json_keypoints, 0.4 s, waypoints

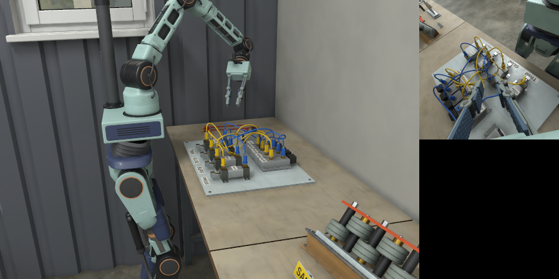R 407 43 1070, -34 -61 -72, -87 50 -1, 29. Base. Camera -7 -1468 1454, 19 92 -33, 98 -21 -3
{"arm": {"points": [447.2, 115.9, 1156.5, 427.6, 31.0, 1070.5, 385.6, 55.2, 1069.9]}, "base": [0.0, 0.0, 0.000]}

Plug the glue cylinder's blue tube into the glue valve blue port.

{"arm": {"points": [421.8, 158.0, 1193.2, 420.7, 91.1, 1090.7, 375.9, 109.6, 1090.5]}, "base": [0.0, -0.1, 0.000]}
